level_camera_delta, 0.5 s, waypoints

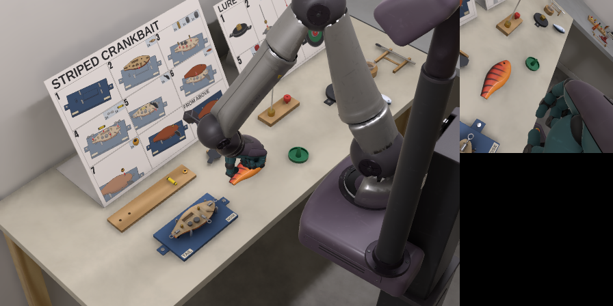R 35 1250 1165, -4 100 -4, 68 5 73, 8, tips 17 30 106, 18 64 108, 6 43 74, -10 41 66, -21 39 60. Base. Camera 1408, 0 71 70, 100 -1 0

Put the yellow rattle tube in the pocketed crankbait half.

R338575582500501500501i500500500m500500500r500500500l500500500
